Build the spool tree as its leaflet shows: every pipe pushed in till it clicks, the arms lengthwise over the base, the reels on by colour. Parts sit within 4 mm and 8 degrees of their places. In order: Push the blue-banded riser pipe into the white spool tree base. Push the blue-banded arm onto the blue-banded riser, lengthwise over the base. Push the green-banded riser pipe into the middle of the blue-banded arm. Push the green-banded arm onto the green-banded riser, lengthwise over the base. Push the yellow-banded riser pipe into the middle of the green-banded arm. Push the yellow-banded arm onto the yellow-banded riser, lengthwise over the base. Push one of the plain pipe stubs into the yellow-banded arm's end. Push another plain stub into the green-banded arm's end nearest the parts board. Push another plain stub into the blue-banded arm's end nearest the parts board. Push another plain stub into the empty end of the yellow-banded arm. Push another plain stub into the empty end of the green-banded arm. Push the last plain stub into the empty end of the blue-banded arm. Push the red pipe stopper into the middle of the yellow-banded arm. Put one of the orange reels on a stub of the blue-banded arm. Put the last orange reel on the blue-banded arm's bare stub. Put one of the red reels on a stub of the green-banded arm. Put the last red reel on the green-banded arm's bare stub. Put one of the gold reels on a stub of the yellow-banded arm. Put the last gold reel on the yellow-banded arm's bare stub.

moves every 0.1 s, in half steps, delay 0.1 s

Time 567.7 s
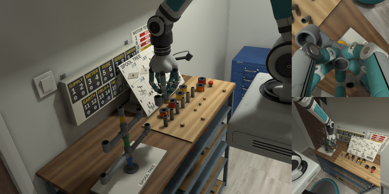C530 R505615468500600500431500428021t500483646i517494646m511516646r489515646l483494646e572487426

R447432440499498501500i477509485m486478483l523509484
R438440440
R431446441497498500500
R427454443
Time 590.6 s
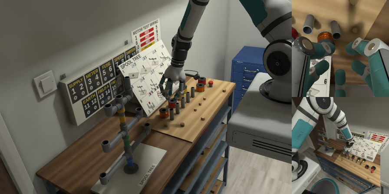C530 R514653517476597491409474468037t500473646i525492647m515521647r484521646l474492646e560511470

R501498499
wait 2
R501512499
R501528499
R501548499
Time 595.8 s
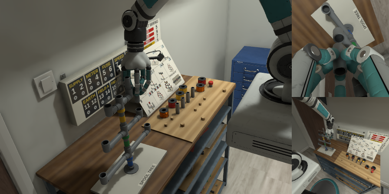C530 R480613461491598483451481415015t500484646i513496647m508511646r490512646l484495646e559493433

hold
hold
hold
hold
R504500502
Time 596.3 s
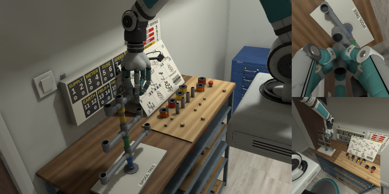C530 R480613461490598483451481415015t500484646i513495647m508511646r490512646l484495646e559492433

R506500503
hold
hold
hold
R504504499501512501500
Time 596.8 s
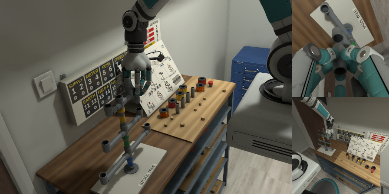C530 R480614461490598483451480415015t500484646i513495647m508511646r490512646l484495646e559493433

R507510499500522503500
R507516499500520503500
R507520499501514501500
R504522499
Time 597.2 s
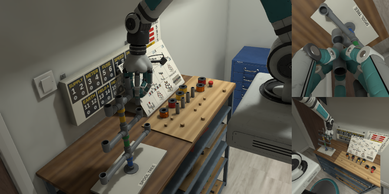C530 R481617461487598485440480422015t500484646i513495647m508511646r490512646l484495646e559492432

R504520499
R503518500i489504493m494492495l511502494
R503514500
hold
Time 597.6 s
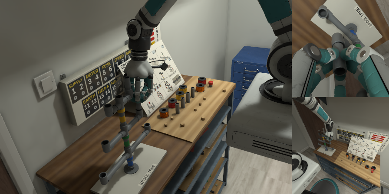C530 R481621461487598485439480423015t500484646i513496647m508511646r491512646l484495646e557494434

R504500502
hold
hold
R503504500t500509495i487505492m492491494r509491493l513503493
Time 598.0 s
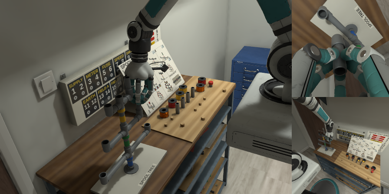C530 R481622461487598485439480423015t500484646i514496646m508511646r491512646l484495646e557494434

R503510500501500499500t500512493i482506489m489487490r512486490l518505490
R501512499503500497500t500513493i481507488m488486490r512486489l518505489
R500512497504500499500m488486489
R503512497504500499500
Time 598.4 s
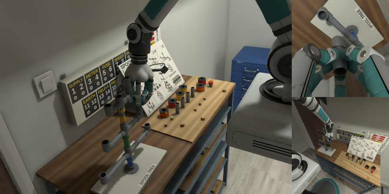C530 R481624460488598487439482423014t500484646i513496646m508511646r491512646l484495646e555495434

R504512499504500499500
R503514500t500513492i480506487m487485488r513484487l519505488
R503518500503500497500t500515491i478507485m486483486r515482485l522505486
R503518497t500516490i476507483m485481484r516480483l524506484
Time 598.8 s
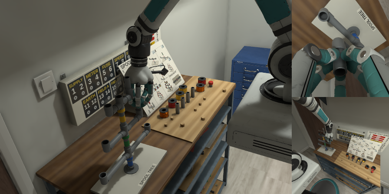C530 R481626461488599488439483423014t500485646i513497646m508511646r491512646l484496646e555495434

Rt500517490i475507482m484478482r516479483l525507483
R504508499503500497500
R504502499501500499500
R503498500
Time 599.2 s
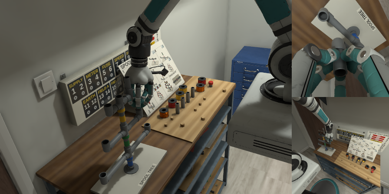C530 R481626460488598488439483423013t500485645i513497646m508511646r491512646l484496646e555495434

R504492502500500500500
R504490502497500500500
R506488503t500515491i477507485m485481484r514481485l523506486
Rt500517489i475508482m484479481r516479482l525507483
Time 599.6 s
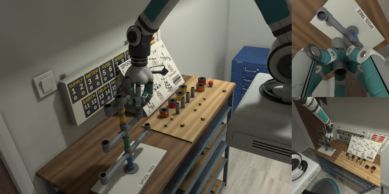C530 R481625460488598486439481423014t500485646i513496646m508511646r490512646l484496646e555495434

R504488504500500503500
hold
hold
Rt500513493i480506487m487483487r513483488l520505488
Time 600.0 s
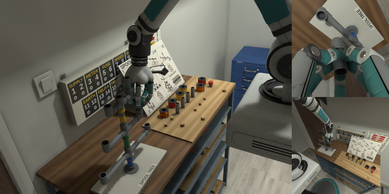C530 R481625460487598486439481423015t500485646i513497646m509512647r490513647l484496646e556494434

Rt500504497i493502496m495494496r505494496l507502496
Rt500499500i501500500m501500500r500500499l499500500
Rr500500499
Rt500499500m500500499r500500499
Rt500499500i500500499m500500499r500500499l500500499
Rt500497500i502499499m500501499r499501499l498499499
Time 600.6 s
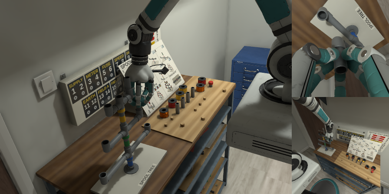C530 R481624461487598486439481423019t500484646i515496647m511513647r489515647l482496646e556494434

Rt500499500m500501499
Rl498499500
Rl500500501
hold
Rl501500500
hold
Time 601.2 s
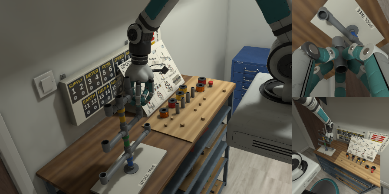C530 R481624461487598486439481423022t500482646i517495646m511515646r488516646l481495646e556494434

hold
R504484502t500497500i504499500m502503500r499502500l497499500
R506468503t500492500i508497500m505507500r497505500l494497500
R508456506t500492501i508497501l494497501
R511452514
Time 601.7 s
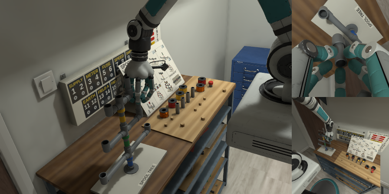C530 R481618461487598486439481423032t500476646i522493646m514519646r486520646l477493646e560492432

R520460533r499502501
R532478552i501499500
R543506569499494499500t500499500
R550528579499488499500
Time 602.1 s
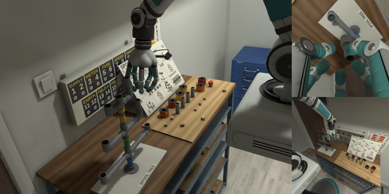C530 R487614472487598485440481422037t500474647i525492646m516521646r485522647l475492647e563492435

R551542581497484500500
R550548579499480501500
R550552576499476501500
R550554576499474501500
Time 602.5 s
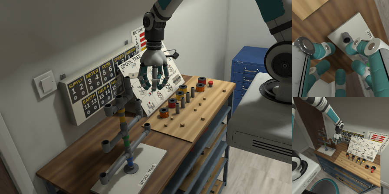C530 R498625489489598481453478414037t500473646i525492646m516521646r485522647l475492647e560497447

R549554578497472500500
R547552576499472499500
R547552576500472500500
R550552576499472501500
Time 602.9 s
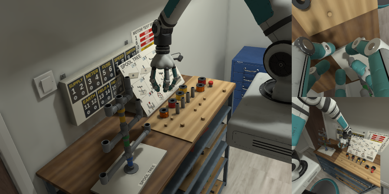C530 R510638508494597477475476406037t500473646i525492646m516521646r485522647l475492647e557506461

R550552576497474500500
R549552575497476500500
R545548568500480500500
R539540559500486500500
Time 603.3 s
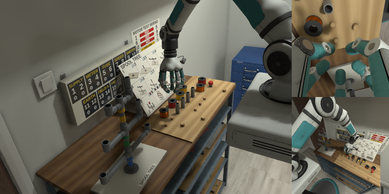C530 R519648523498597474490474404037t500473646i525492646m516521646r485522647l475492647e557518475

R527528543500490500500
R518518527
R510508510503498500500
hold
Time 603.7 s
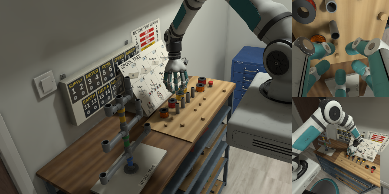C530 R523653530499596474495474404037t500473646i525492646m516521646r485522647l475492647e558523480

R500498497
R500498500500500500500
hold
hold
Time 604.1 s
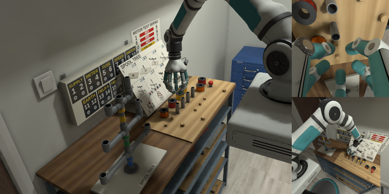C530 R523653530499597474495474404037t500473646i525492646m516521646r485522647l475492647e558523480

hold
hold
R502498496
R500498494
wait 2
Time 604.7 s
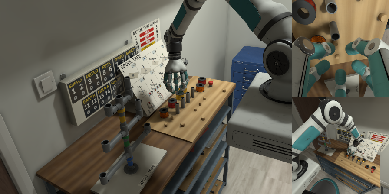C530 R523653529499597474495474404037t500473646i525492646m516521646r485522647l475492647e558523480

hold
R501512499
R500528497
R500550497
R500564497
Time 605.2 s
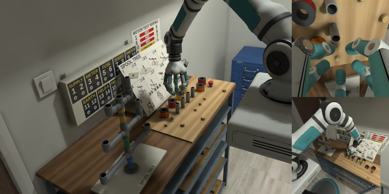C530 R522658529499597474495474404037t500473646i525492646m516521646r485522647l475492647e557527482

R500570497
R500564497
R503550497
R501532499
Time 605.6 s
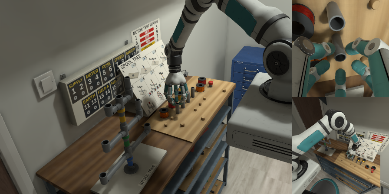C530 R522673529499596473495473404037t500473646i525492646m516521646r485522647l475492647e554536486

R501514499
hold
hold
Rt500501500i499500500m499499500r501498500l502501500
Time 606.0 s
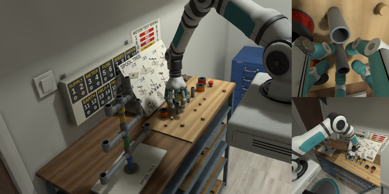C530 R522676529499597474495474404037t500473646i525492646m516521646r485522647l475492647e554538487

R501500499t500505500i496501500m497496500r503495500l505502500
hold
Rt500505500i496501500m497496500r503495500l505502500
Rt500505500i496502500m497496500r504495500l506501500
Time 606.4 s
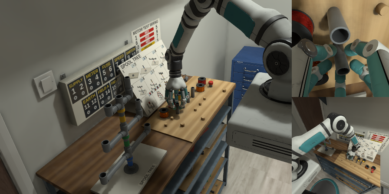C530 R522676529499597474495474404028t500478646i522493646m513518647r487517647l480494647e554538487

Rt500505500i496502500m497496500r504495500l506501500
Rt500505500i495502500m497496500r504495499l506502499
Rt500505500i495501500m497496500r504495499l506502499
Rt500500499i495501500m499499500r501499500l505502500
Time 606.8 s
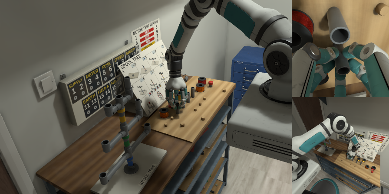C530 R522676529499597474495474404018t500483647i517495647m511515647r491513647l486495647e554538487

Rt500502498i497501498m497496497r503496497l504501498
Rt500507496i491503495m493491494r506491494l509503494
Rt500511495i486504491m490487491r510487490l514505490
R501496499t500511495i485505491r510487491l515505490
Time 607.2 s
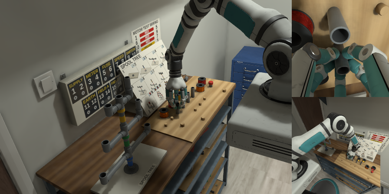C530 R522676529499597474495474404015t500484646i516495647m510513646r491511646l487495646e554538487

R500484497l514505491
R502472496
R502458496500502500500i485504491m490488491
R497448494500504500500
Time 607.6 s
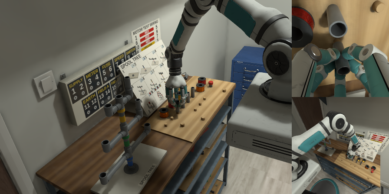C530 R522671529499597474494474404015t500485646i516496646m510513646r492511646l487496646e555534485

R489438480500508500500
R478434463501512499500
R465440442503516500500
R457450428503520500500
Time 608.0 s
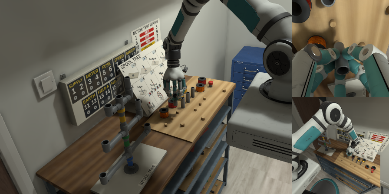C530 R517658521497597476486476404014t500485646i516496646m510513646r491511646l487495646e555522477

R453456421501522499500
R451458419501524499500
R453458421503524500500
R453458421503524500500i485503492m491488492r511489492
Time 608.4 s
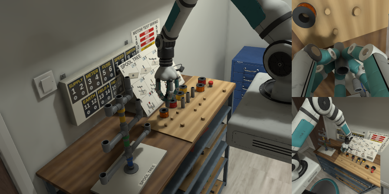C530 R506648504494598479469478408014t500485646i516496646m510513646r491511646l487495646e553511464

R453458421501522499500
R453460421501520499500
R451466419501518501500
R451472419501514501500t500506497i489502494m494492495r507493495l509504495
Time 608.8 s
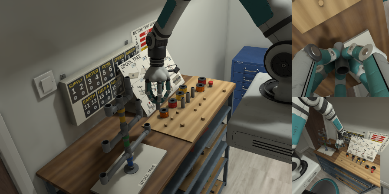C530 R494640484491598483453480414014t500485646i516495646m510513646r492511647l487495646e552503452

R455484427500508500500
R462496437t500507496i488503493m493492494r508492493l510504494
R475504453i489503494m493492495r507493494l509504494
R485504470
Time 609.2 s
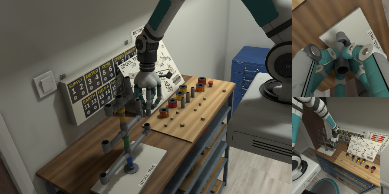C530 R486639472491598483451481415015t500484646i516495646m510513646r492511646l487496646e549502445

R495502486
Rl509503495
hold
hold
hold
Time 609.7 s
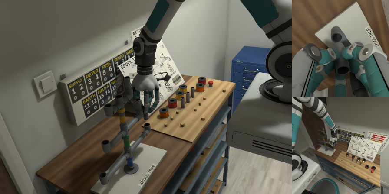C530 R485639471491598483451480415015t500485646i516495646m510513646r492512646l487496646e548502444

hold
R506498503
hold
hold
hold
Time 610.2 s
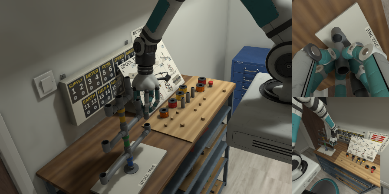C530 R486639471491598483451480415015t500485646i516495646m510513646r492512646l487496646e548502444

R501504501499486499500
R501512501499474499500
R501516501499476499500
R503518500499482499500
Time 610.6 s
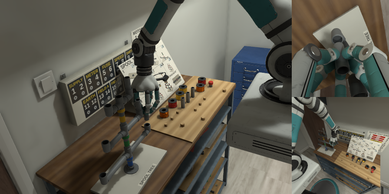C530 R486642471494598481463480409015t500485646i516495646m510513646r492512646l487496646e546504446

R503520500500490500500
R503524500
R503520500
R503516500
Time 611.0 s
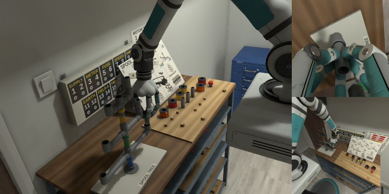C530 R486647471495598481467480408015t500485646i516495646m510513646r492512646l487496646e543507447

hold
R503504500i487503493m492490494r508491494l511503494
Rt500508496i486504492m491489492r509489493l513503493
Rt500509496i484504491m490488492r510488492l514503492
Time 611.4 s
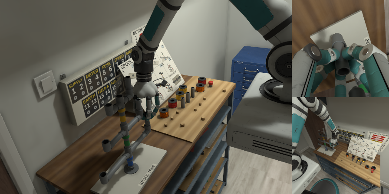C530 R486648471495598481467480408015t500485646i516496646m510514646r491512646l487496646e543507448

Rt500511494i482505489m488485489r512485489l517504490
R503508500501500499500t500516490i475507483m484480483r516480483l523507484
R504514499i474507482m484479483r517479482l524507483
R503518497503500497500m484479482
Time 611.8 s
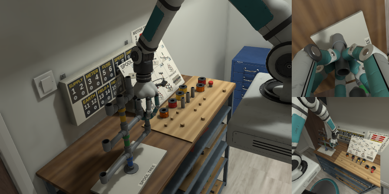C530 R485648471496598481467481407014t500486645i516497645m509514646r491511646l488496646e542508448

R504520496504500499500i475505483m484478482
R504526496506500497500t500516490i476506484r516478481l524508482
R504532493506500495500
R502520496507500496500m485479483r517480482
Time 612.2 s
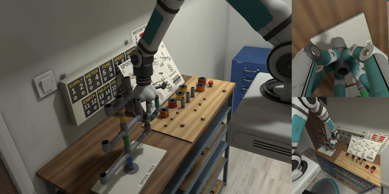C530 R485652471497599484467484407013t500486645i516497645m509513646r491510646l488496645e540510448

R504516496
R503518494
R503516494
R504508496504502496500
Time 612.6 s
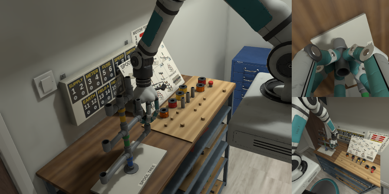C530 R485652471496599483467483407013t500486645i516497645m509514646r491510646l488496645e540510448

R504500496503502497500
R504496499501500499500
R506492500500500500500
R504490502499500501500
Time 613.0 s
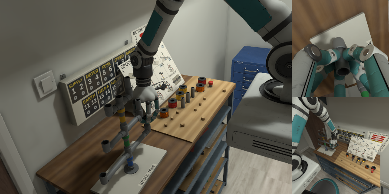C530 R485652470496598482467482407014t500486645i516497645m509514646r491510646l488496645e540509448

R506488503499500501500
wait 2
Rt500512493i481504488m488483488r513484487l518506488
R504490504t500504498i493502497m496494497r505494497l507502497
Rt500499500i501500500m501500500r500501500l499500500
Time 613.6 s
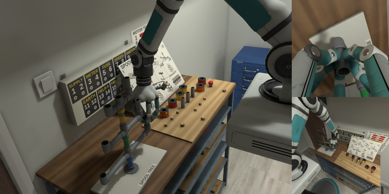C530 R485651470496598482467481407014t500486645i516497646m509514646r491511646l488496646e541509448

hold
Rt500499499m500500499r500500499l500500499
Ri501499500m500500499l500500499
Rt500498500i502499500m500501499r500500499l499499499
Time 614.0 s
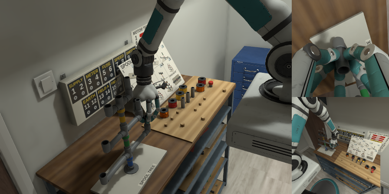C530 R486650471496598482467481407019t500485645i518497646m511516647r489514647l486495646e541508448

Rr500500498
Ri501500500m500500499
Ri499500499
hold
Ri499500500
hold
Rt500498500i501500500m501501500r500501500l498500500
Rt500496500i503498500m502502500r498503500l495499500
Rt500496501i503498501r498504501l495499501
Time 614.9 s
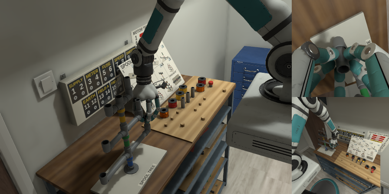C530 R485650471496598482467481407024t500481645i519496645m512518646r488515646l483494645e541508448

Rt500497501i502497501m501501500l495499501
Rt500498501i501498501
hold
Rr500501500
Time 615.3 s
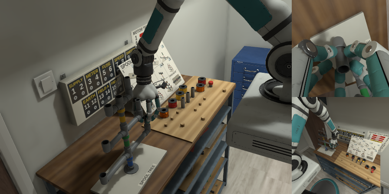C530 R485650471496598482467481407029t500478646i521493647m513519646r486518647l479493646e541508448

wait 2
R503484500t500496500i504498500m503503500r498503500l496499500
R504470502
R507458504i504499500
R510452513
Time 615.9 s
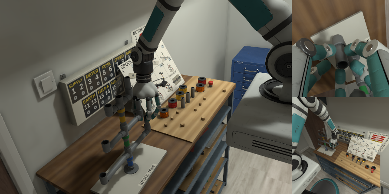C530 R486646471496598482467481407035t500475646i524492646m515521646r485520646l476492646e544505446

R519458529
R530472549
R542488568500504500500
R553502579501510499500
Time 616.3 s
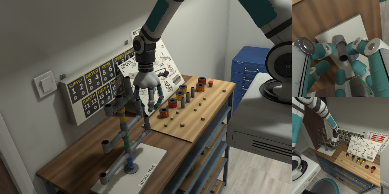C530 R490639479495598482467481408037t500474646i525492647m516522646r484521647l475492646e550503449

R557514584504518496500
R556518582506524495500
R556518579507528496500
R556518579507530496500
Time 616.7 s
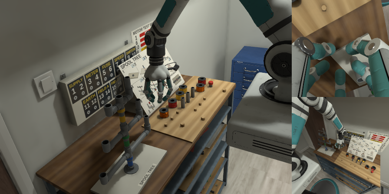C530 R502642497496599485453485413037t500474646i525492647m516522646r484521647l475492646e553505457

R554518578509532495500
R553518577509532495500
R552518575509532495500
R553518577509532495500
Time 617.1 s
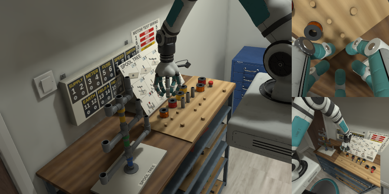C530 R514646515496600491433491427037t500474646i525492647m516522646r484521647l475492646e557509465

R553518579509532495500
R554520578509528495500
R550518571507524496500
R543514561504518496500
